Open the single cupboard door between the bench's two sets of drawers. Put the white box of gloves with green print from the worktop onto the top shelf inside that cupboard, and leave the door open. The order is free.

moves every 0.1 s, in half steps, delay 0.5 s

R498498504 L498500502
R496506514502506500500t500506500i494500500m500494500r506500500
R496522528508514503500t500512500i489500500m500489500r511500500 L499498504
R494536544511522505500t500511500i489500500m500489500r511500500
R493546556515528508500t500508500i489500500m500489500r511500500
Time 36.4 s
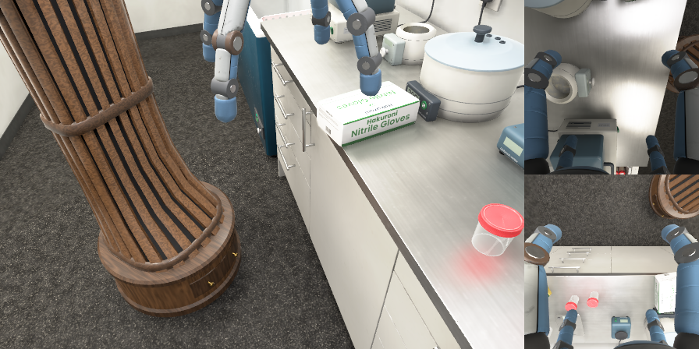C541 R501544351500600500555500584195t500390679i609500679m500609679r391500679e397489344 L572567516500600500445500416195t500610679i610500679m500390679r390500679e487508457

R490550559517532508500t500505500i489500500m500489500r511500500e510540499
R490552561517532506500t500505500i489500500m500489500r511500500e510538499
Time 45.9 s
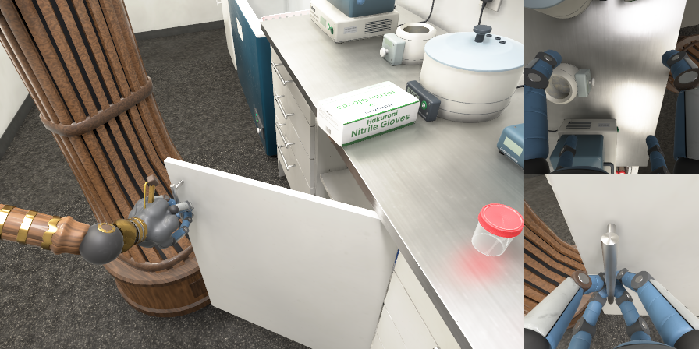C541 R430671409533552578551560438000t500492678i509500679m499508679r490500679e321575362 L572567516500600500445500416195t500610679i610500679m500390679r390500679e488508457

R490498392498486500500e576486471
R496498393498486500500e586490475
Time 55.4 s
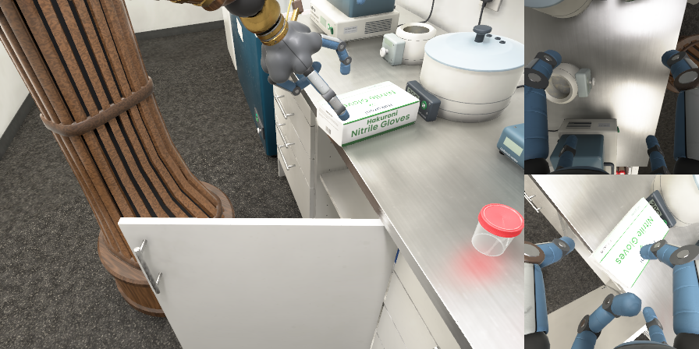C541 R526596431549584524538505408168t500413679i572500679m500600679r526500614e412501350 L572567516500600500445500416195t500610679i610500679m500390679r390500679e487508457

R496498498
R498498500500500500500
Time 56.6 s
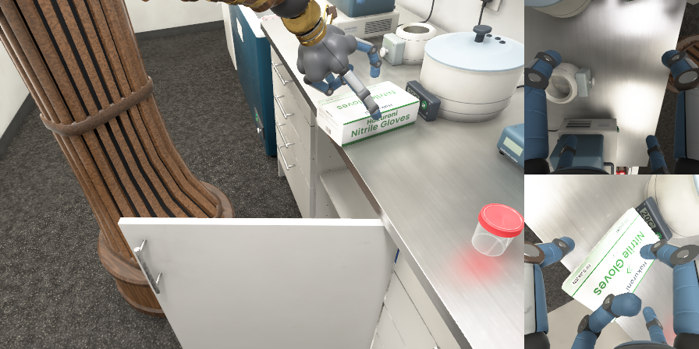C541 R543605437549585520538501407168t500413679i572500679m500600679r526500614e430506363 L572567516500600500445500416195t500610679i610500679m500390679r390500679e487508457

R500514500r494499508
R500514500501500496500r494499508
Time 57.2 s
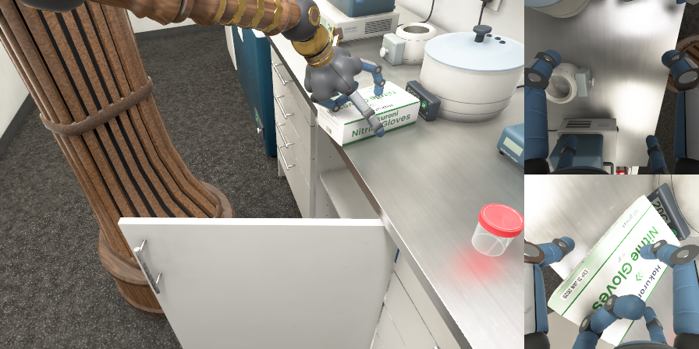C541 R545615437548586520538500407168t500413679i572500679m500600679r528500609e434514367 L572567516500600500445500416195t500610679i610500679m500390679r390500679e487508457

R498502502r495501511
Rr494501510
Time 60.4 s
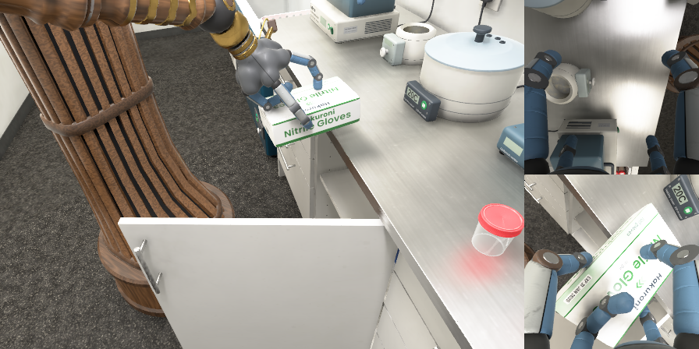C541 R505607435551585517532500405115t500445681i572500679m498579682r517503624e409510348 L572567516500600500445500416195t500610679i610500679m500390679r390500679e488508457

R489600527e507596523
R493598525498504500500e505594527
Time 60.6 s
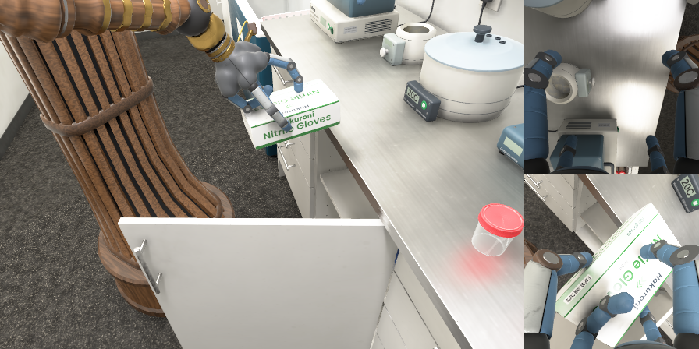C541 R494607435551584516530500405115t500445681i572500679m498579682r517503624e401512344 L572567516500600500445500416195t500610679i610500679m500390679r390500679e488508457

R495598526498504498500e504588529
R501598524500504498500e504582533
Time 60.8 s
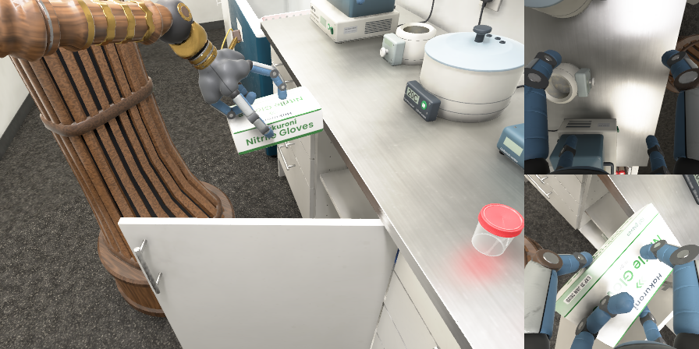C541 R484615436551585515528500404115t500445681i572500679m498579682r517503624e396524343 L572567516500600500445500416195t500610679i610500679m500390679r390500679e488508457

R516596520500504500500e512574536
R532590516
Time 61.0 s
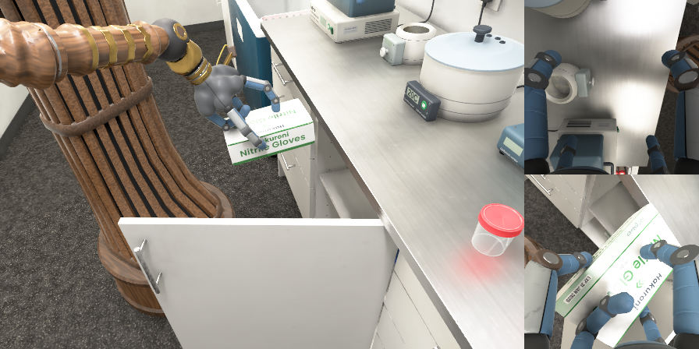C541 R482626438551585514526500403115t500445681i572500679m498579682r517503624e396535345 L572567516500600500445500416195t500610679i610500679m500390679r390500679e488508457

R545586514e496590548
R551584513500502498500e473612557
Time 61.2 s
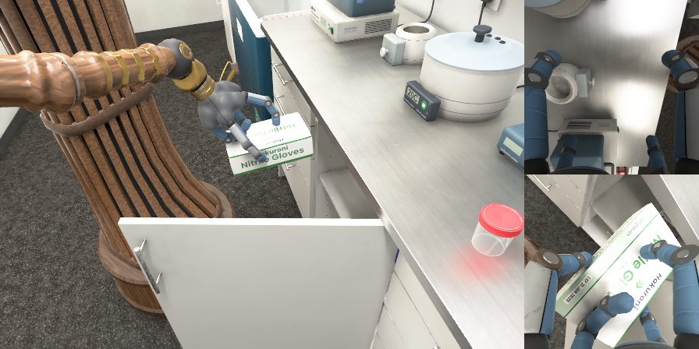C541 R482635440551585513525500403115t500445681i572500679m498579682r517503624e397540347 L572567516500600500445500416195t500610679i610500679m500390679r390500679e488508457

R549580510e466614564
R547572510e488582559
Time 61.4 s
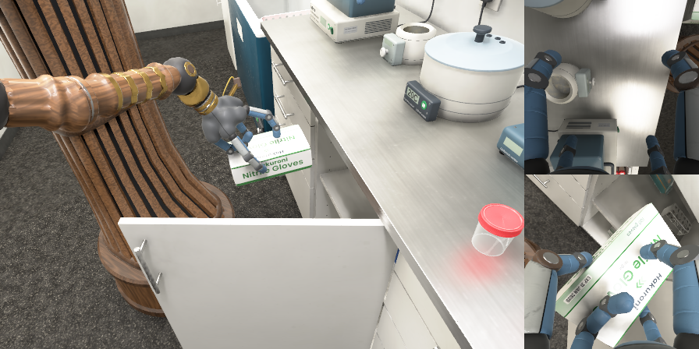C541 R483648444551585512523500403115t500445681i572500679m498579682r517503624e398553353 L572567516500600500445500416195t500610679i610500679m500390679r390500679e488508457

R539558509e510546546
R530542506e516526532
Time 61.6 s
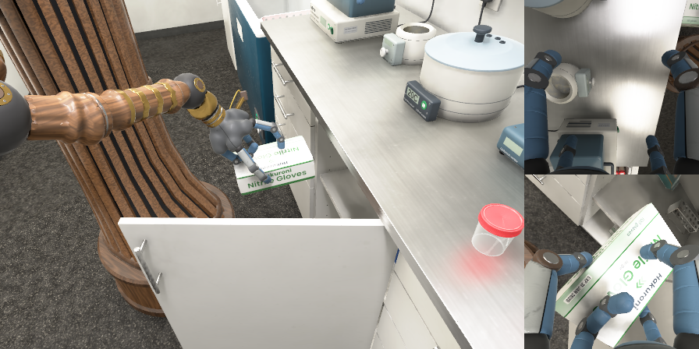C541 R486656445551585512522500402115t500445681i572500679m498579682r517503624e399557355 L572567516500600500445500416195t500610679i610500679m500390679r390500679e487508457

R516520502e510514517
R504502499e503504506
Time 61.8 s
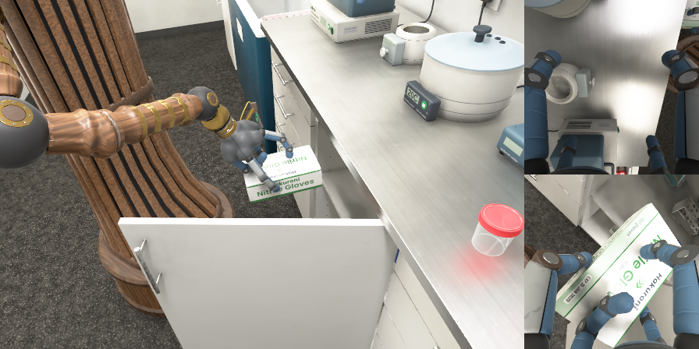C541 R491666446551585512522500402115t500445681i572500679m498579682r517503624e396569361 L572567516500600500445500416195t500610679i610500679m500390679r390500679e488508457

Re500500502
hold
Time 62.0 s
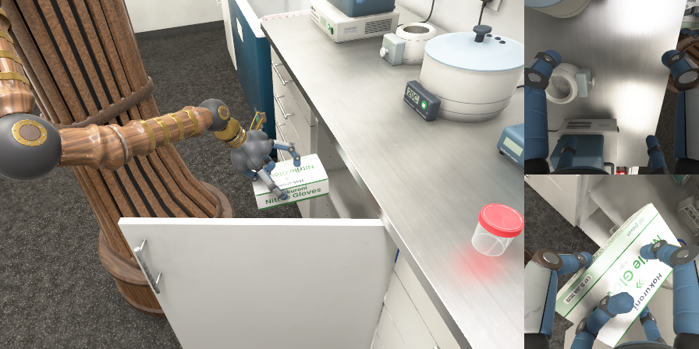C541 R497675448551585512521501402115t500445681i572500679m498579682r517503624e395578368 L572567516500600500445500416195t500610679i610500679m500390679r390500679e488508457

hold
hold
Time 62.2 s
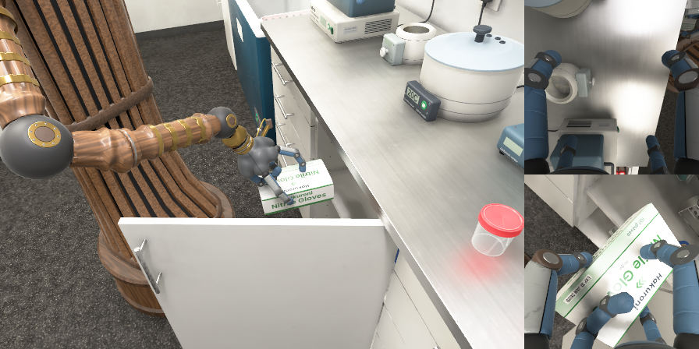C541 R501681448551585511521500402115t500445681i572500679m498579682r517503624e397582372 L572567516500600500445500416195t500610679i610500679m500390679r390500679e488508457

R500496498
hold
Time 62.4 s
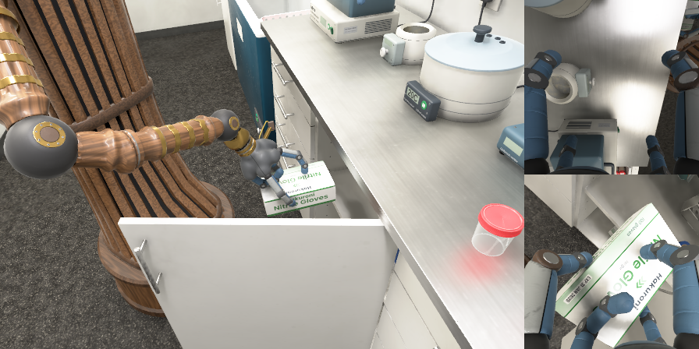C541 R501681448551585511521500402115t500445681i572500679m498579682r517503624e397582372 L572567516500600500445500416195t500610679i610500679m500390679r390500679e488508457

hold
hold
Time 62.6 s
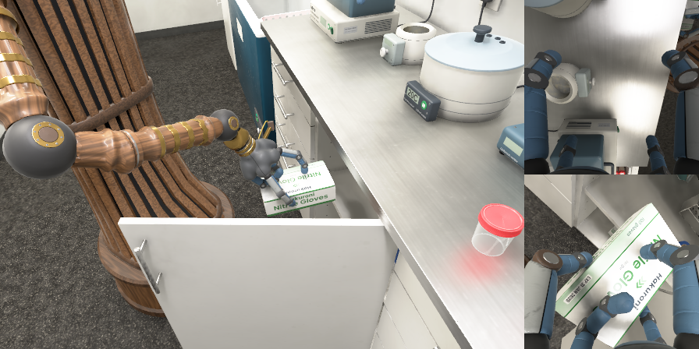C541 R501681448551585511521500402115t500445681i572500679m498579682r517503624e397582372 L572567516500600500445500416195t500610679i610500679m500390679r390500679e488508457

R498500500498502498500 L496502501
R498512500e502516500 L498514502e502522502
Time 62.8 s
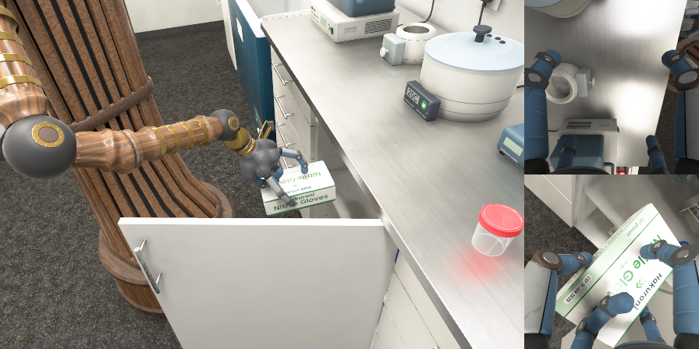C541 R501681448551585512521500402115t500445681i572500679m498579682r517503624e397582372 L572567516500600500445500416195t500610679i610500679m500390679r390500679e488508457

R498528500500500498500e504530497 L498530500e504538502
R498542500e502542498 L498544500e504548502
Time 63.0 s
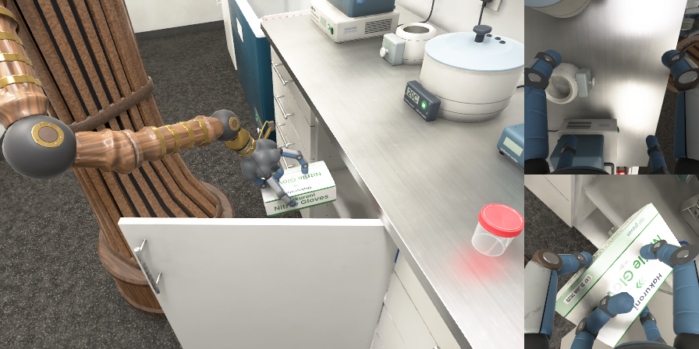C541 R501681448551585512521500402115t500445681i572500679m498579682r517503624e397582372 L572567516500600500445500416195t500610679i610500679m500390679r390500679e488508457

R498550500e499548504 L498550500e502552502
R498548502e501546506 L498550502e502550502
R498536502e502540502 L498540502e504542502
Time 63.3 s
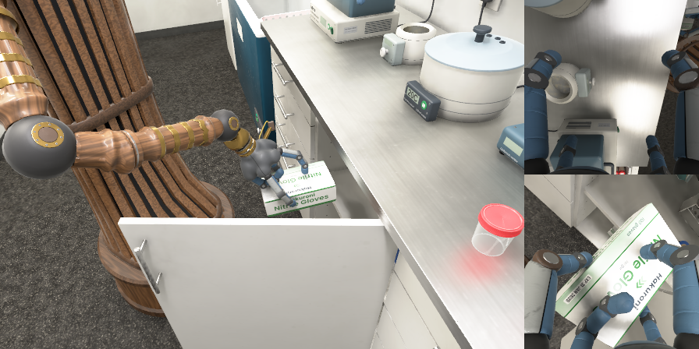C541 R501682448552585511521500402115t500445681i572500679m498579682r517503624e397583372 L572568516500600500445500416195t500610679i610500679m500390679r390500679e488510457

R498530502e502536498 L498534502e504540502
R498530500e502538498 L496532501e504540502
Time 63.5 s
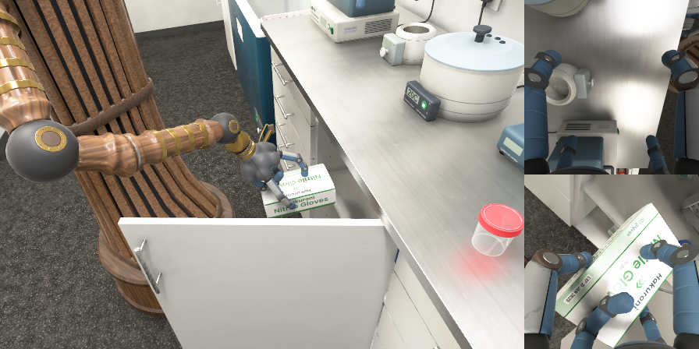C541 R501685448552585511521500402115t500445681i572500679m498579682r517503624e397585372 L572571516500600500445500416195t500610679i610500679m500390679r390500679e488512457

R498524500e502536496 L498526502e504536502
Re502520496
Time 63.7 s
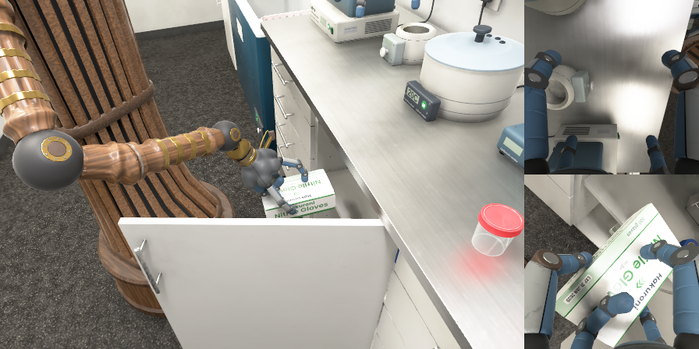C541 R501693448552585511521500402115t500445681i572500679m498579682r517503624e397593372 L572578516500600500445500416195t500610679i610500679m500390679r390500679e487520457

hold
hold
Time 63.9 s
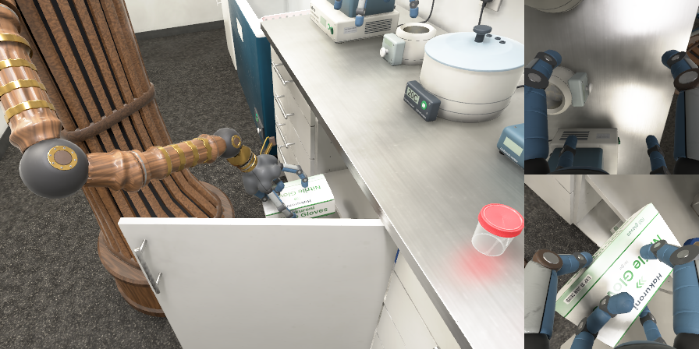C541 R501696448552585511521500402115t500445681i572500679m498579682r517503624e397595372 L572581516500600500445500416195t500610679i610500679m500390679r390500679e487522457

hold
hold
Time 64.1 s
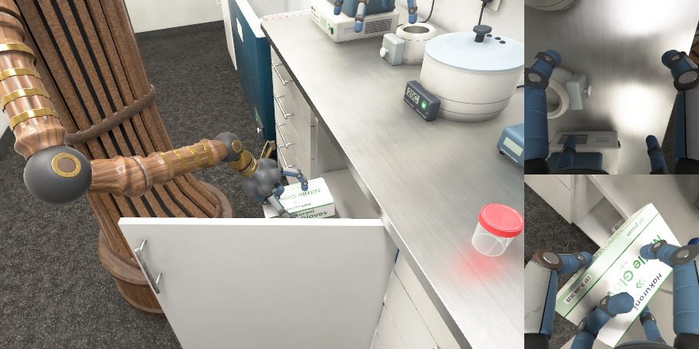C541 R501700448552585511521500402115t500445681i572500679m498579682r517503624e397601372 L572586516500600500445500416195t500610679i610500679m500390679r390500679e488528457

R524500505500498500500
R551500509500496500500
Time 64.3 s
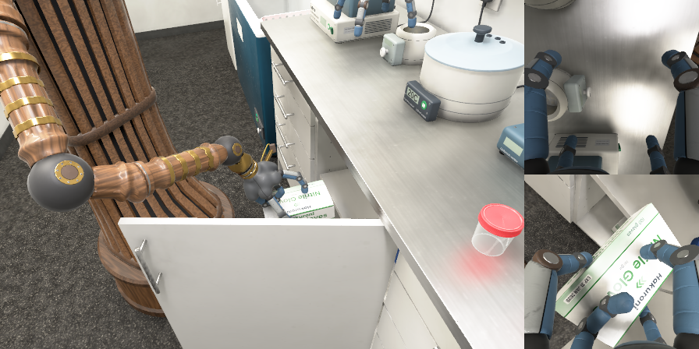C541 R501701448552585511521500402115t500445681i572500679m498579682r517503624e397602371 L572587516500600500445500416195t500610679i610500679m500390679r390500679e488529457

R573500511500496502500e575480530
R585502513500496502500e588472537 L498500502
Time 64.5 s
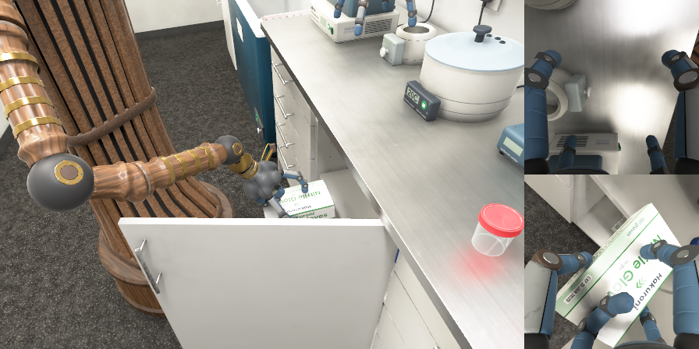C541 R501701448552585511521500402115t500445681i572500679m498579682r517503624e397601371 L572587516500600500445500416195t500610679i610500679m500390679r390500679e488528457

R597502514498494502500
R601504517
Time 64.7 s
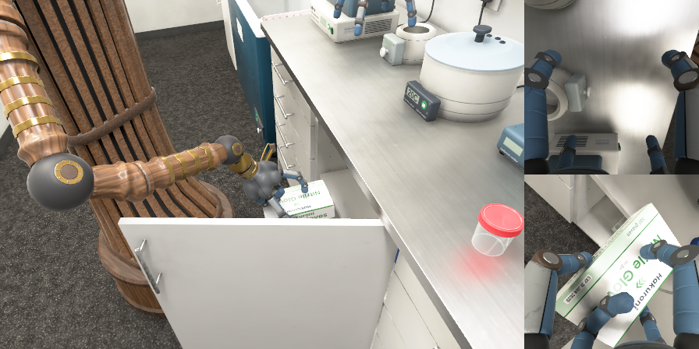C541 R501701448552585511521500402115t500445681i572500679m498579682r517503624e398601372 L572587516500600500445500416195t500610679i610500679m500390679r390500679e488528457

R598504519500498498500e582482565
R589504517
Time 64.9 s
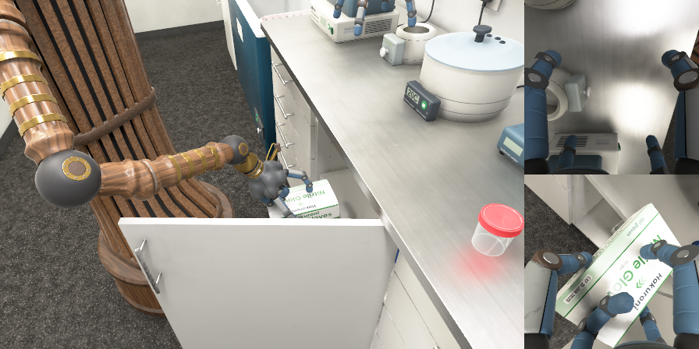C541 R508702449551585512523500403115t500445681i572500679m498579682r517503624e406599375 L572587516500600500445500416195t500610679i610500679m500390679r390500679e488528457

R575504514
R557508509
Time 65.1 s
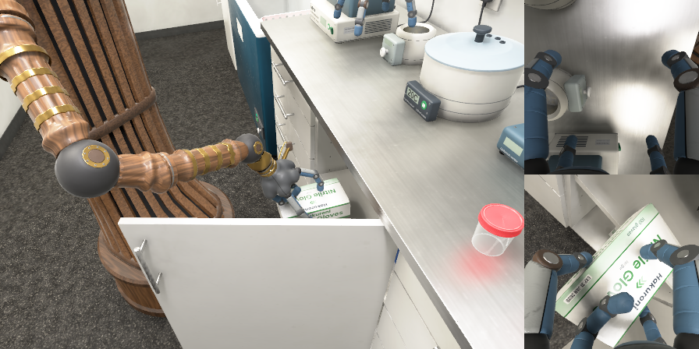C541 R519703451549586513524501403115t500445681i572500679m498579682r517503624e416596381 L572587516500600500445500416195t500610679i610500679m500390679r390500679e487528457

R541508507
R528508506
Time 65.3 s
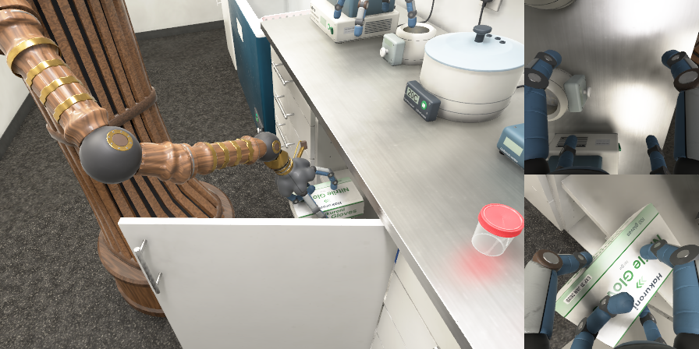C541 R530704453548587513525500403115t500445681i572500679m498579682r517503624e425594388 L572587516500600500445500416195t500610679i610500679m500390679r390500679e487528457

R512504502
hold
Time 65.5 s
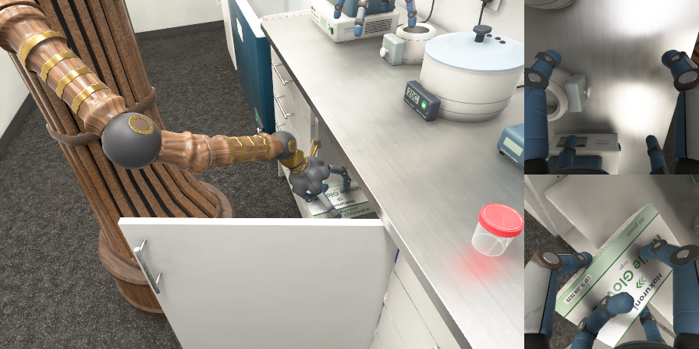C541 R540705455548587514526501403115t500445681i572500679m498579682r517503624e432593395 L572587516500600500445500416195t500610679i610500679m500390679r390500679e487528457

hold
hold
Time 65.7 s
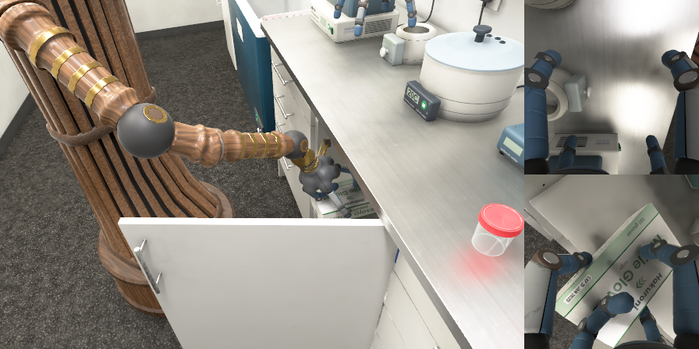C541 R546706456548586514526501403115t500445681i572500679m498579682r517503624e435593400 L572587517500600500445500416195t500610679i610500679m500390679r390500679e487528457

hold
hold
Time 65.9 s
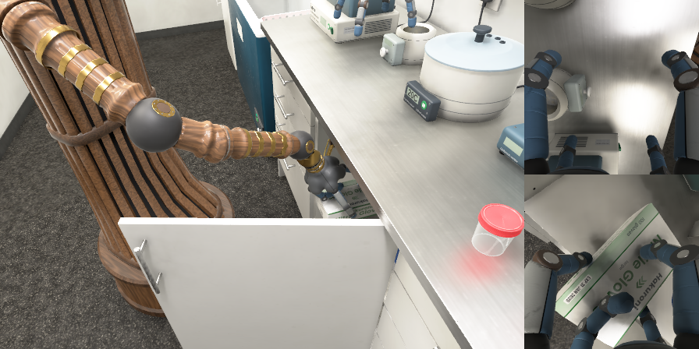C541 R548707457548586514526501403115t500445681i572500679m498579682r517503624e436593402 L572587517500600500445500416195t500610679i610500679m500390679r390500679e487528457

R496496499
hold
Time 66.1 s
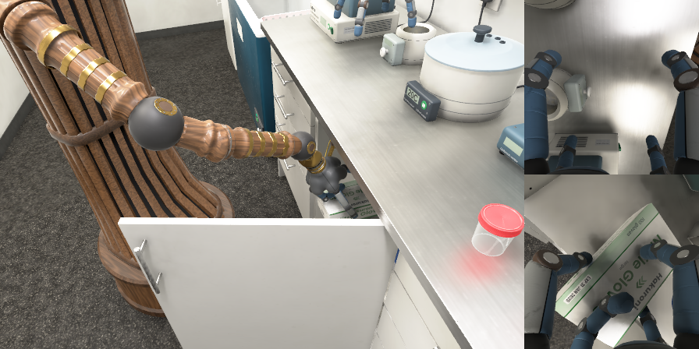C541 R549708457549586513526500403115t500445681i572500679m498579682r517503624e436593402 L572587517500600500445500416195t500610679i610500679m500390679r390500679e487528457

hold
R496494499
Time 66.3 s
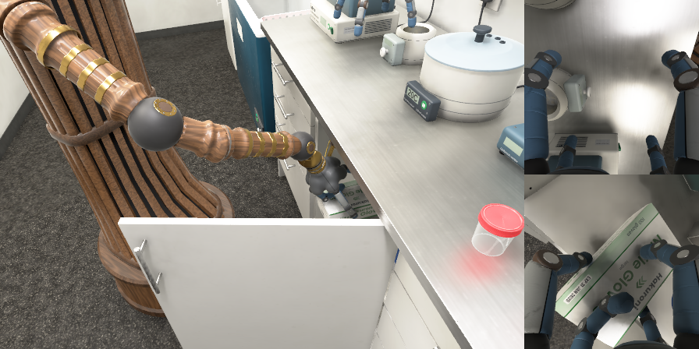C541 R548708457549586513526500403115t500445681i572500679m498579682r517503624e436593402 L572587517500600500445500416195t500610679i610500679m500390679r390500679e487528457

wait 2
Rt500474500m500510500r507496494
Rt500469500m500512499
Rt500470499m500516498
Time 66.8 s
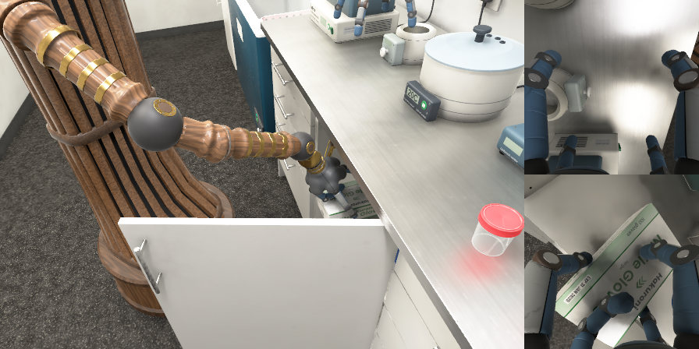C541 R548708457549586513526500403115t500445681i572500679m498579682r517503624e436593402 L572587517500600500445500416195t500610679i610500679m500390679r390500679e487528457

R496502499500500500500t500479496m501514498r502499497
Rt500496497m501511498
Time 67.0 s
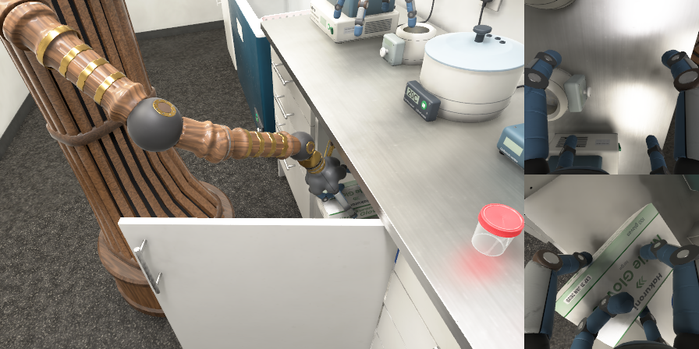C541 R548708457549586513526500403115t500445681i572500679m498579682r517503624e436593402 L572587517500600500445500416195t500610679i610500679m500390679r390500679e487528457

Rt500505499m501509499
Rt500509500m501507499
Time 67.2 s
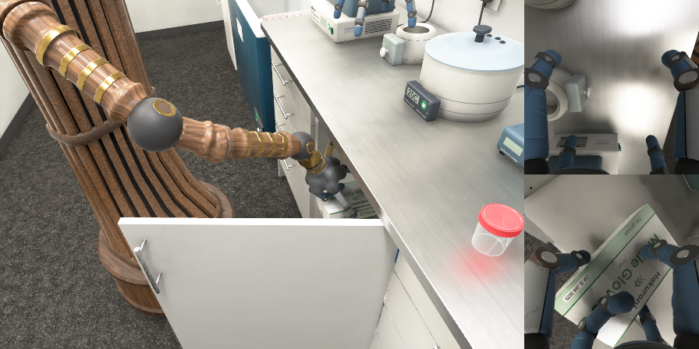C541 R548707457549586513526500403140t500425682i572500679m498585682r522500621e436593402 L572587517500600500445500416195t500610679i610500679m500390679r390500679e487528457

hold
hold
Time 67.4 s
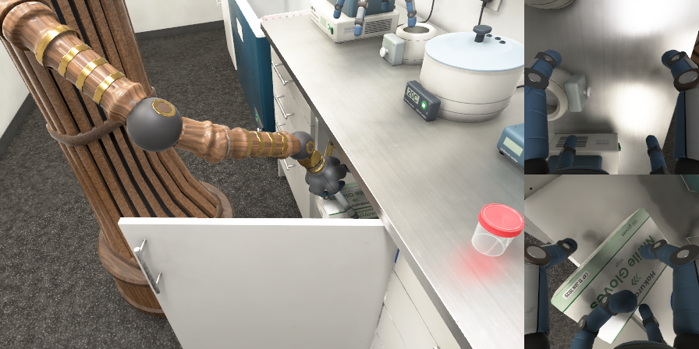C541 R548707457549586513526500403159t500414681i572500679m498592681r524499619e436593402 L572587517500600500445500416195t500610679i610500679m500390679r390500679e487528457

R479496493t500501500m500501499e494496485
R462498485500500498500
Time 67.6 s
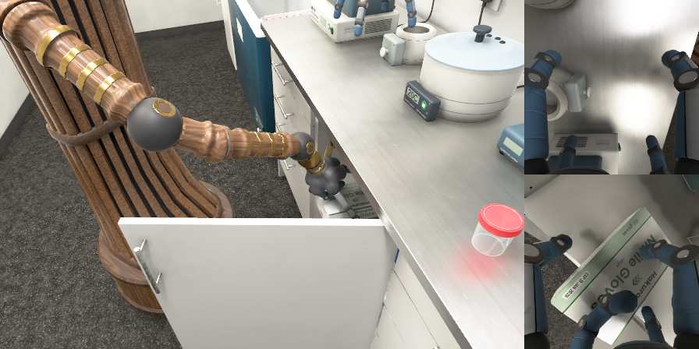C541 R548708457549586513526500403169t500410679i572500679m499599680r524499618e436593402 L572587517500600500445500416195t500610679i610500679m500390679r390500679e487528457

R460504483504502488500
R465508487505502478500
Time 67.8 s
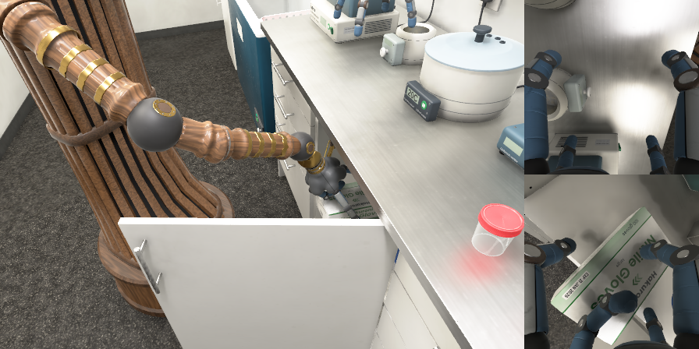C541 R548708457549586513526500403168t500417679i572500679m500604680r524499618e436593402 L572587517500600500445500416195t500610679i610500679m500390679r390500679e488528457

R471510492506502470500
R477510493508502469500
